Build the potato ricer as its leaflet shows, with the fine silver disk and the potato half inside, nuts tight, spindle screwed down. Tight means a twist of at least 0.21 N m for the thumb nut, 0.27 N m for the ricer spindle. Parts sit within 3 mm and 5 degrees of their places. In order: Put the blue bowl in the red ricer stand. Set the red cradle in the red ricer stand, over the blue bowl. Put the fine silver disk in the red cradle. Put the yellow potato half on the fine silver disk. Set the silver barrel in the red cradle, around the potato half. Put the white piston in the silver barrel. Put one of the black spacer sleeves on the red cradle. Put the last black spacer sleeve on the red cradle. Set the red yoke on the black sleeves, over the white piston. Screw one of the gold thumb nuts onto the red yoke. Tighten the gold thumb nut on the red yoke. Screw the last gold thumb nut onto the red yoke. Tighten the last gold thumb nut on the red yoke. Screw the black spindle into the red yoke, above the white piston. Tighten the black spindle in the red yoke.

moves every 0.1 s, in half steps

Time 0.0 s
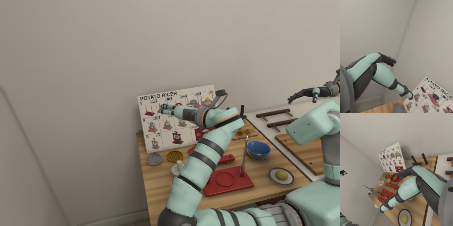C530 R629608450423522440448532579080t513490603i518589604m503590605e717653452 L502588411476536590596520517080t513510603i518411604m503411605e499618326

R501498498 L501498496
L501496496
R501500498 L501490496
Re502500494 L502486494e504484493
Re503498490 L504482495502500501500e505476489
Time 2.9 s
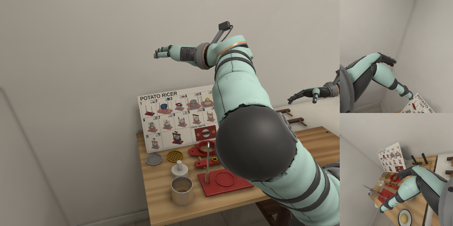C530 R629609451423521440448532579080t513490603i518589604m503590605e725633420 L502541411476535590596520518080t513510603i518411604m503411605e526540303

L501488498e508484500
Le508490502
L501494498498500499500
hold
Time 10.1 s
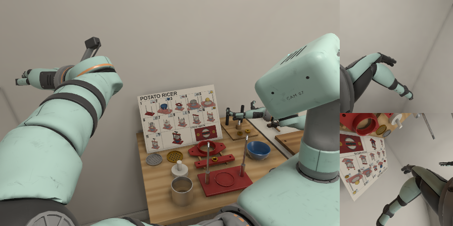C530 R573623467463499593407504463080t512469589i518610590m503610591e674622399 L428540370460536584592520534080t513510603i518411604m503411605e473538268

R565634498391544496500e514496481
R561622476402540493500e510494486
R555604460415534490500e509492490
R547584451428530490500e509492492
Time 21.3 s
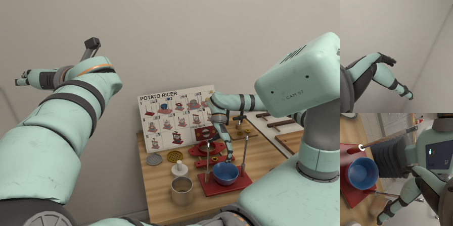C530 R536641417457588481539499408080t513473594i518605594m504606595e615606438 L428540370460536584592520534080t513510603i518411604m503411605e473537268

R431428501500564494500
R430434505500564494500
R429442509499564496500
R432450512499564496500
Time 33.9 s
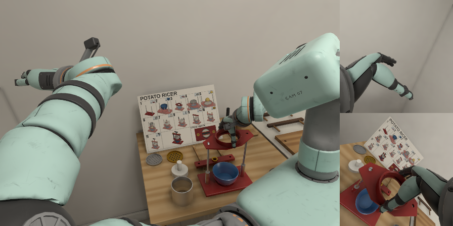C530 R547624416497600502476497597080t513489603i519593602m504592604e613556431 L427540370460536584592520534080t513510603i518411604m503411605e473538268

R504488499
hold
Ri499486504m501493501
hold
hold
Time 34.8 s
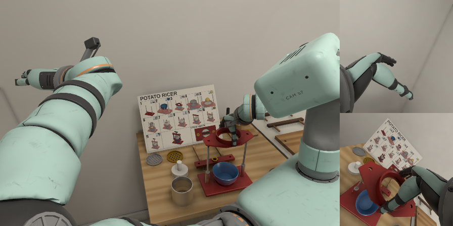C530 R548622416494600502477496597080t512488602i518592603m504591605e615556431 L428540370460536584592520534080t513510603i518411604m503411605e473538268

R502506499
R501504498
R502502499
hold
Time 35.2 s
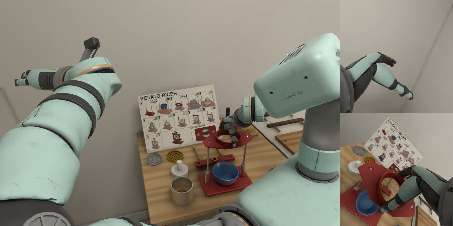C530 R547624416494600502477496597080t512488602i518592603m504591605e614557431 L427540370460536584592520534080t513510603i518411604m503411605e473538268

Rt500513502
hold
R501498498
R501512498501502498500
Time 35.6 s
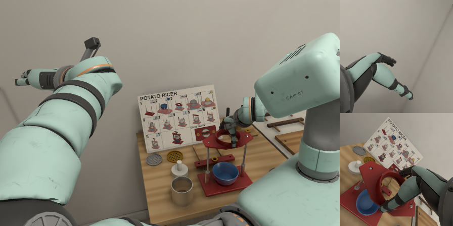C530 R547625416494600502477496597080t513490603i518593602m504592604e614557431 L428540370460536584592520534080t513510603i518411604m503411605e473538268

R501528498
R501542498501502498500
R502552499
R502556501
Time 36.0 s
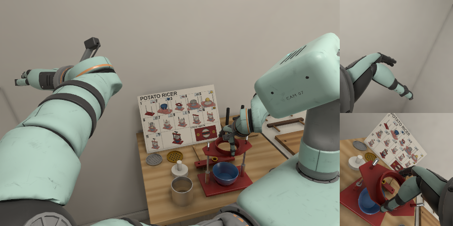C530 R547635415496600503478496597080t513490603i518594602m504592604e608562434 L428540370460536584592520534080t513510603i518411604m503411605e473538268

R502554499t500510502m499491501
R502554499
R502554501
R502554499500500500500i499483504e492564514
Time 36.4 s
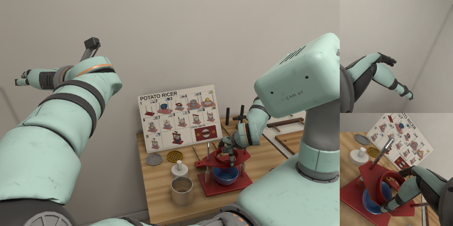C530 R547648416496600503478496597080t512489603i518593602m503592604e604571436 L428540370460536584592520534080t513510603i518411604m503411605e473538268

R502554499e508600517
R502548499e517600513
R504538499e511570505
R504524499t500512502i499486504m501493501
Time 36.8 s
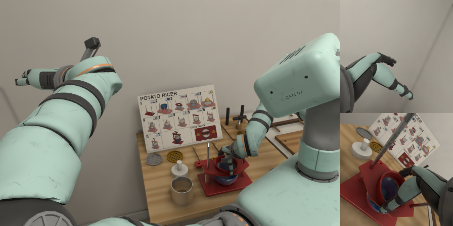C530 R548659416496600502478497597080t513488602i518592602m503591604e606590439 L428540370460536584592520534080t513510603i518411604m503411605e473538268

R502514499
hold
hold
hold
R502500501t500508502i499488504m500494501
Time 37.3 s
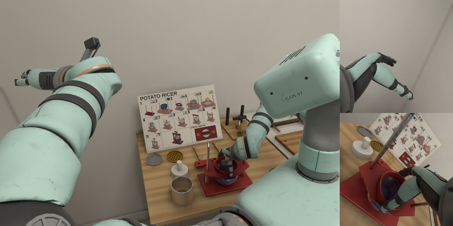C530 R548660415496600503478497597080t513489603i518594602m504592604e606592439 L428540370460536584592520534080t513510603i518411604m503411605e473538268

Rt500503501i500496502m500498501
Rt500499500i500500499m500501500
Ri500501499m500501499
R502498499t500500501i500501499m500502498
Rt500501500i500503499m500503498
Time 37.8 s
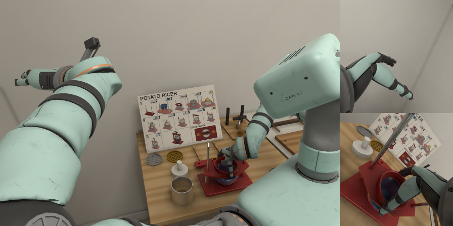C530 R548660415496600502478497597080t513485601i519595601m504594603e606592439 L427540370460536584592520534080t513510603i518411604m503411605e473538268

Rt500498499i500505496m500506496
Rt500491495i499510493m500509494
Rt501491494i499507495m500506496
Rt499495496i500502498m500501499
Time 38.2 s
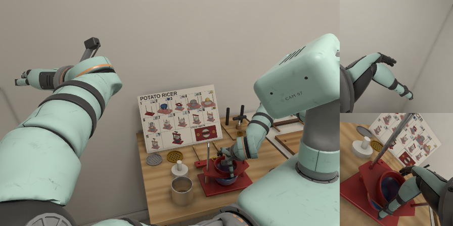C530 R548660416496600503478497597080t513478598i518604595m504602598e606592439 L428540370460536584592520534080t513510603i518411604m503411605e473538268

Rt500501500i500497502m500498501
Ri500496503
hold
Rt500501501
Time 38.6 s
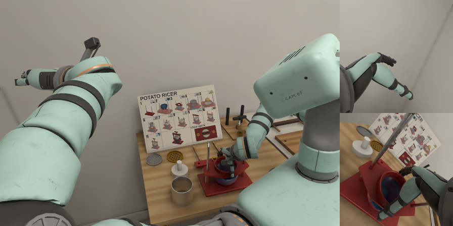C530 R548660415496600503478496597080t513478597i518600598m504600599e606592439 L428540370460536584592520534080t513510603i518411604m503411605e473538268

hold
Ri500499500
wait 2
Lm500501500
Li498500500m500513500
Li497500500m500540488
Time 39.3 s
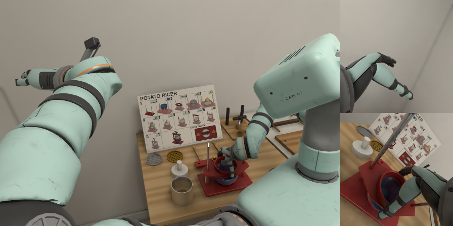C530 R548660415496600503478496597080t513479598i518599598m504600599e606592439 L428540370460536584592520534080t513510603i517411604m503419605e473538268

Li496500500m501546471
Li497500500m502535461
Lm502515469
Li499500500
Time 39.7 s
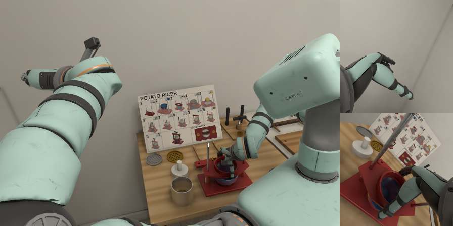C530 R548660416496600503478496597080t513479598i518599598m504600599e606592439 L428540370460536584592520534061t513510603i513411604m505462565e473538268

hold
hold
R501478498 L502482499t500495501i500505501e493502504
R502456499 L502470499t500491500i500510499e488504505
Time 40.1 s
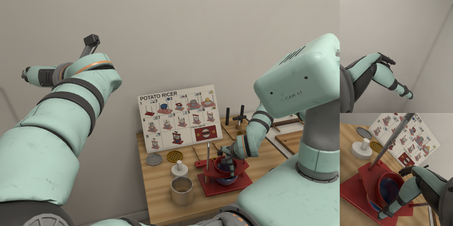C530 R547657415496600503478496597080t513479598i518599598m504600599e606591439 L428538370460536584592520534056t513508604i513415605m505463563e472538268

R505440506504498499500 L503478497t500489495i500511495e493502504
R510428517509496498500 Lt500487489i500512488
R516420538511496499500 Lt500488487i500511488
R525420557513496499500 Lt500492494i500505497
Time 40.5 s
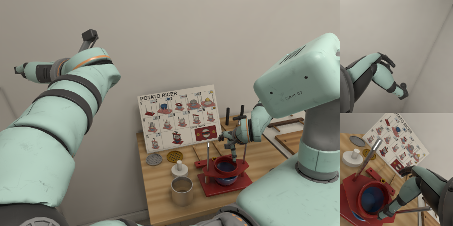C530 R549644420496600508475491597080t513479598i518599598m504600599e612579438 L427537370460536584592520534034t513493595i513430594m505463563e471539269

R531428572513496499500 Lt500491499i501507499m500500498
R536436579511496499500 Lt500498498i500501498m500501500
R536442585510496501500 Lt500497498i500503498m500500499
R535448587510498501500 Lt500489496i501511495m500500498
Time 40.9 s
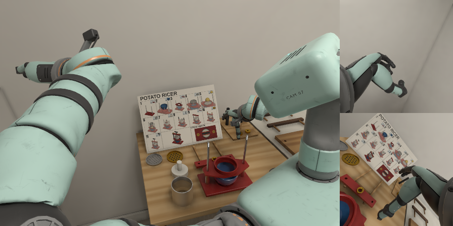C530 R557628441495599517472483594080t513479598i518599598m504600599e633573434 L428537370460536584592520534025t513487592i513435592m505463562e471539269

R537452590511498499500 Lt500501499i500499499m500500501
R538456592511496499500 Lm500500501
R537460594510496501500 Li499493501
R537464594510496501500
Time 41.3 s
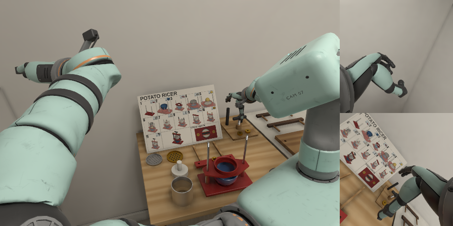C530 R565619462495597523470477592080t513479598i518599598m504600599e648572427 L428537370460536584592520534026t513487591i513434591m505463562e471539269

R537468594512496501500
R539472595512496501500
R539476595512496501500
R539482595512496501500
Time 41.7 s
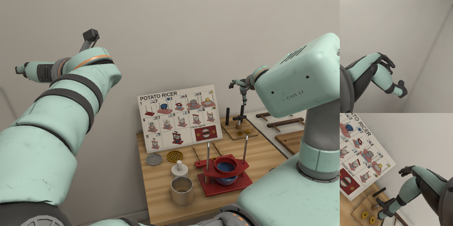C530 R573613484494595531467469589080t513479598i518599598m504600599e654572423 L428537370460536584592520534027t513488591i513433591m505463562e471539269

R537490596514496502500
R536500592514496502500
R528514568516496503500
R516524540516494503500
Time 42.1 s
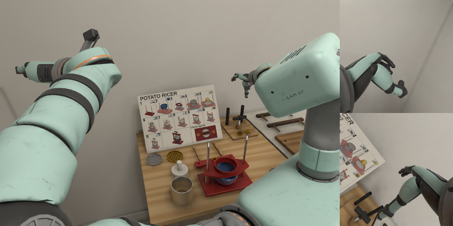C530 R580615502491591540464459584080t513479598i518599598m504600599e654575424 L428537370460536584592520534027t513488591i513433591m505463562e471539269

R506518516
hold
hold
hold
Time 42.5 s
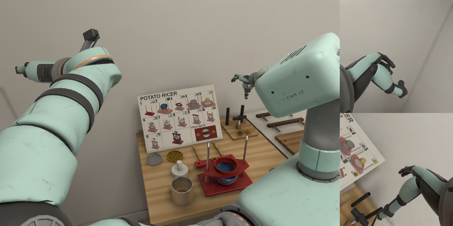C530 R580616504490590542463457583080t513479598i518599598m504600599e654577424 L428536370460536584592520534027t513488591i513433591m505463562e471539269

R501498498
hold
L501496496
L502494494
hold
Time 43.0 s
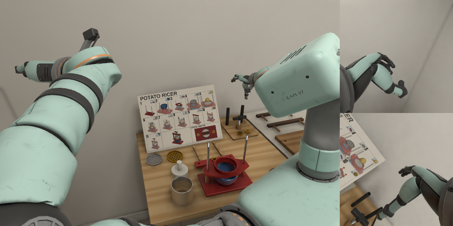C530 R580617504490590542463457583080t513479598i518599598m504600599e654577424 L428536370460536584592520534027t513488591i513433591m505463562e471539268

hold
hold
hold
L493504496501500498500
L479522494503502490500
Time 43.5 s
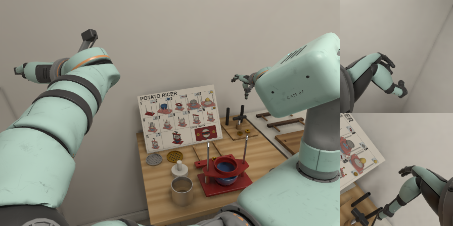C530 R580617504490590542463457583080t513479598i518599598m504600599e654577424 L427537370461537585592519534027t513488591i513433591m505463562e471539268

L459546490504504480500e473526492
L439574489504506470500e463538489
L428604490507508462500e452554486
L426636495511512453500e443572488
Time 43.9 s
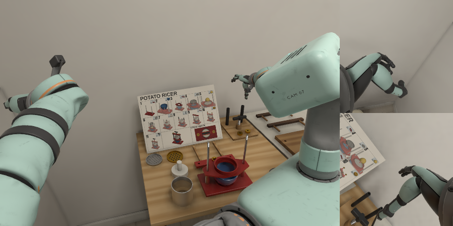C530 R580616504490590542463457583080t513479598i518599598m504600599e654577424 L413557369476540588595493529027t513488591i513433591m505463562e462548266

L432668503514514446500e438590490
Re496494501 L451698513515518440500e437608496
L481718524518520439500e441622504
L508718536519522443500e446638516
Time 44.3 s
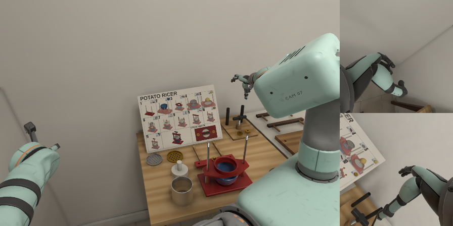C530 R580617504491590542463457583080t513479598i518599598m504600599e654576424 L406603374506532594585448512027t513488591i513433591m505463562e449572265

L526688553512524460500e453646534
L531646572503526484500e465644556
L538622592493530504500e476640583
L552618609483540522500e488628605
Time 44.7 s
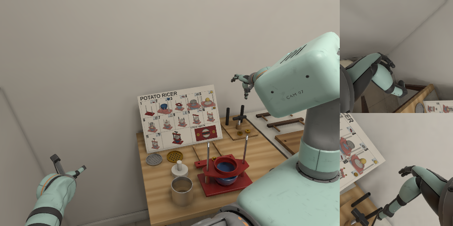C530 R580616503491590542463457583080t513479598i518599598m504600599e654575424 L414636391530532590580441494027t513488591i513433591m505463562e441603276

L573624621473552544500
R502498499 L594622629465562563500
L611610628464570573500e528568650
L625592621465576577500e543552648
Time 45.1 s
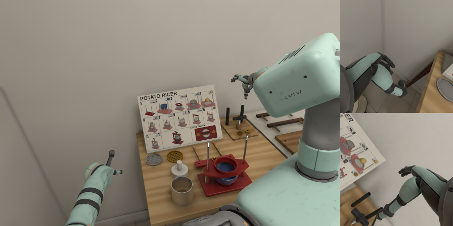C530 R580617504491590542463457583080t513479598i518599598m504600599e654576424 L436665419544570557589476460027t513488591i513433591m505463562e443623306

L629568608467574578500e553532642
L623544594472570575500e557516627
L611526578476564570500e560504611
L594514563482554563500e556498593
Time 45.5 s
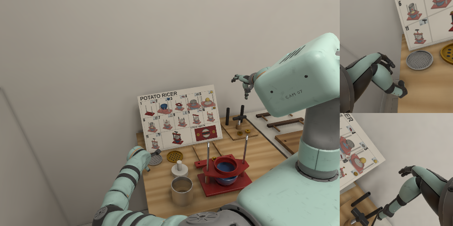C530 R581617504490590542464457583080t513479598i518599598m504600599e654576424 L462676438518596521561506421027t513488591i513433591m505463562e455628334

L575502549487544552500e550494573
L555498534490534541500e541494553
L536494521494522527500
L517496507496510513500
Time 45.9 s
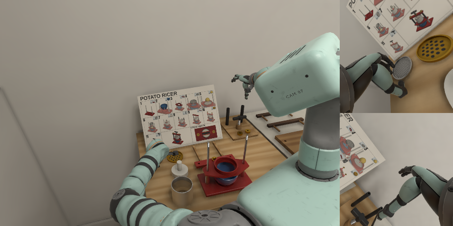C530 R581617504490590542464457583080t513479598i518599598m504600599e654575424 L472676445495599513539514409027t513488591i513433591m505463562e464626346

hold
hold
hold
hold
hold
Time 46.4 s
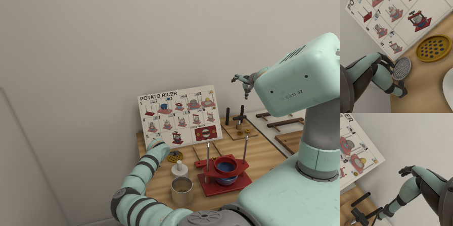C530 R580617504490590542463457583080t513479598i518599598m504600599e654576424 L472677445494599512538514409027t513488591i513433591m505463562e464626347

L499506496t500498500i500502500
L499518496t500495500i500505500
L499522498502500499500
L499522498i501505500
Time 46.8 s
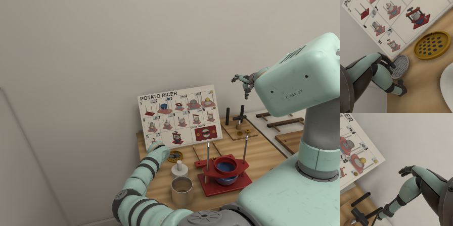C530 R580617504490590542463457583080t513479598i518599598m504600599e654576424 L472680445495599513539514409022t513484591i513437591m505463562e465628346

L501520496i501505500
L501516496i501505500
L501510498t500504500i500505500
L499506498i500505500
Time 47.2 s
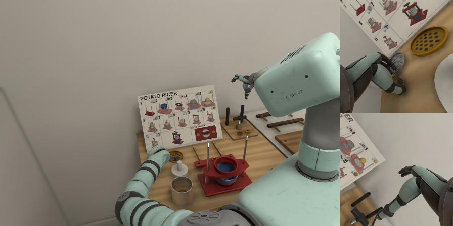C530 R581617504490590542463457583080t513479598i518599598m504600599e654575424 L472684445495599513539514409017t513483590i514443591m505463562e467630346

Li500505500
Li500505500
Li501505500
Li501505500
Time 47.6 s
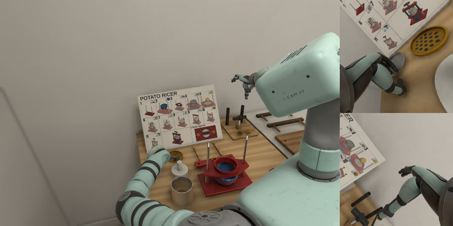C530 R581617504490590542463457583080t513479598i518599598m504600599e654576424 L472684445495599513539514409015t513484590i515449592m505463562e467630347

Li501505500
Li500505500
Li500505500
Lt500501500i500501499
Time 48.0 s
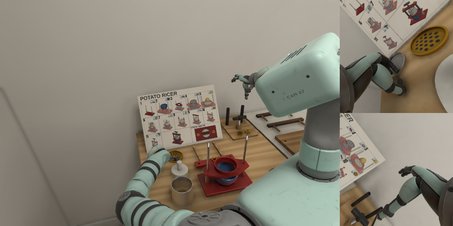C530 R581617504490590542463457583080t513479598i518599598m504600599e654576424 L472684445495599513539514409012t513484590i516454592m506463562e467629347

Lt501495499i501505496m500500499
Lt501487497i502511492m500500497
Lt502481495i503515489
Lt502483495i503513492m500500497
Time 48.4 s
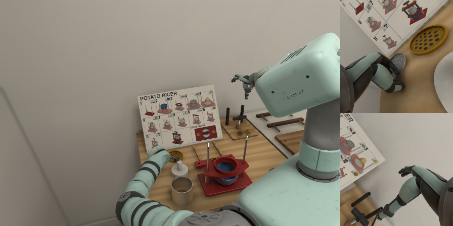C530 R580617504490590542463457583080t513479598i518599598m504600599e654576424 L472685445495599513539514409000t514476588i517462587m506463560e467630347

Lt503484494i503513493m500500497
Lt503484493i503514491
Lm500500497
Lt503484491i504515487
